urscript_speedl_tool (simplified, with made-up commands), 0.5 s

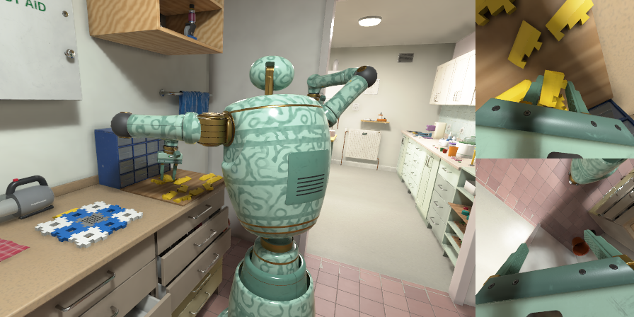R 409 117 1391, 0 100 0, -86 0 -51, 110. L -320 383 1142, -11 99 -4, -92 -12 -37, 44. Base. Camera 445, 1 24 97, 100 -4 0

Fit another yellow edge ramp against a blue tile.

right: speedl(in_tool([0.000, 0.000, 0.000, 0.00, 0.00, 0.00]), a=5)
right: rq_move(0)
left: speedl(in_tool([0.128, 0.142, 0.018, -0.01, 0.09, -0.69]), a=5)
left: rq_move(168)
set_base([0.000, 0.000, 0.000])
